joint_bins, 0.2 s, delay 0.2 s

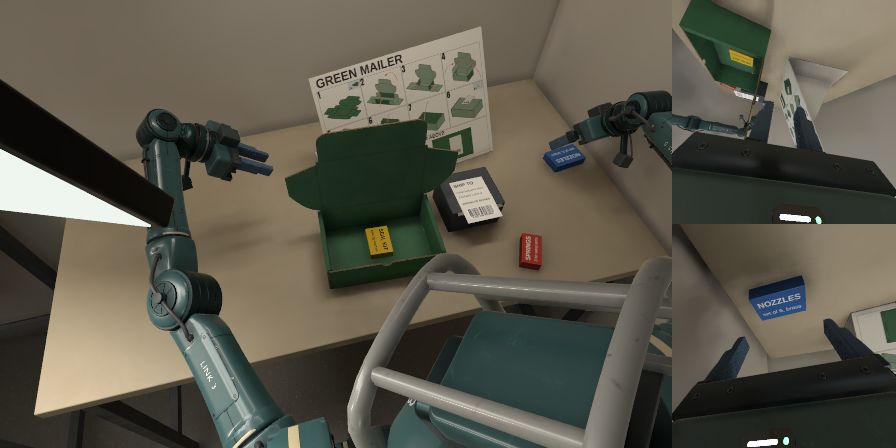R joints 90 62 -90 58 -84 59 -10, 619 -527 82, 53 5 -85, -8 100 1, 105. L joints 92 24 -61 30 113 -96 107, 641 192 207, 5 -75 -66, 100 8 -2, 30. Torso joints 301. Base. Camera 1 158 857, 57 -9 -82, -24 -97 -7

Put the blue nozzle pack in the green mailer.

117 126 128 126 131 117 124 248 128 128 128 129 128 128 128 69 128 128 128 128
